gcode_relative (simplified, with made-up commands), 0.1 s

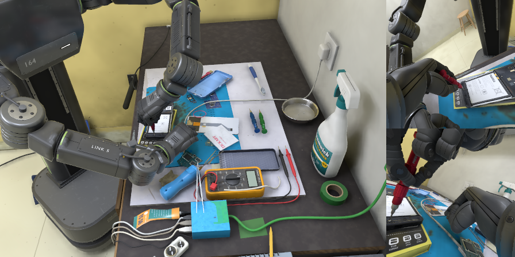R 553 129 38, -27 67 -69, 19 74 65, 0, tips 18 36 68, 15 37 103, 5 36 63, -8 34 55, -18 32 50. L 478 72 84, -11 8 -99, 57 82 0, 4, tips 14 -31 104, 20 -51 106, 5 -45 103, -9 -36 47, -19 -35 43. Camera 1048 -332 707, -51 51 -69, 73 68 -5

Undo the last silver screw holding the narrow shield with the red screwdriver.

T2 G91 G1 X0.0 Y0.0 Z0.0 A-0.2 B-0.1 C5.0 S0.0
